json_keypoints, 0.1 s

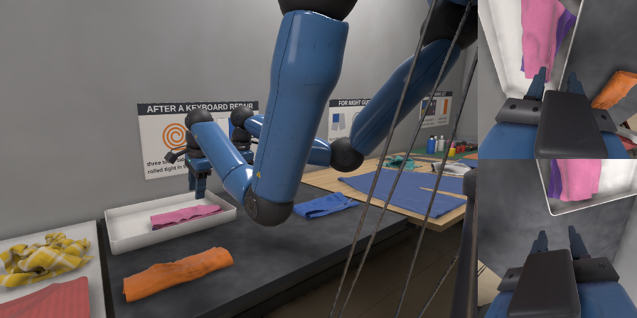R 519 94 140, 18 0 -98, 98 -2 18, 44. L 522 246 141, 26 0 -97, -97 1 -26, 44. Base. Camera -197 517 388, 84 -50 -20, -52 -85 -4
{"right": {"points": [497.3, 94.7, 257.9, 487.4, 95.0, 134.1, 550.0, 94.0, 145.5]}, "left": {"points": [490.4, 245.1, 256.6, 490.7, 245.8, 132.4, 552.6, 245.3, 149.1]}, "base": [0.0, 0.0, 0.000]}

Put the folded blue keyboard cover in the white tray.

{"right": {"points": [498.7, 96.8, 257.1, 488.7, 96.9, 133.3, 551.3, 95.9, 144.6]}, "left": {"points": [491.9, 247.4, 255.2, 492.0, 247.8, 131.0, 554.0, 247.4, 147.6]}, "base": [-17.3, -31.6, 0.000]}
